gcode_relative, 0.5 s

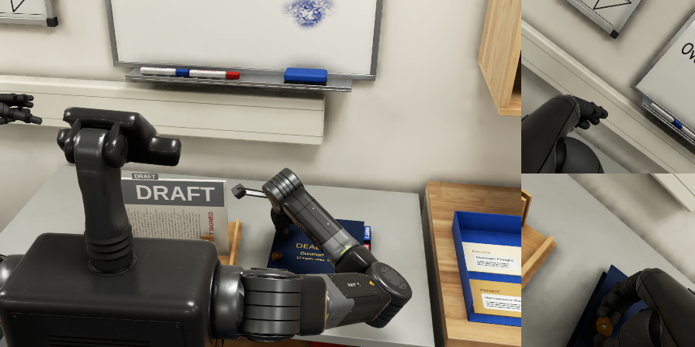R 552 -215 928, 0 0 -100, 100 -6 0, 16, tips 14 31 124, 23 61 125, 5 61 125, -11 43 56, -22 42 51. L 527 341 1251, 50 -81 -30, -85 -52 -1, 96, tips 15 12 123, 21 -106 124, 4 -106 125, -13 -107 122, -28 -104 102. Base. Camera -687 -277 1823, 86 8 -50, 9 -100 -1

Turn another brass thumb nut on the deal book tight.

T1 G91 G1 X-0.6 Y0.0 Z0.5 A0.0 B-0.1 C2.0 S28.7
T1 M100 (thumb) -2.1 -14.5 2.2
T1 M100 (index) 1.4 11.6 1.6
T1 M100 (middle) 0.2 12.9 2.3
T1 M100 (ring) 0.2 -1.3 1.1
T1 M100 (little) -0.4 -1.0 1.0
T2 G91 G1 X0.1 Y-0.4 Z0.0
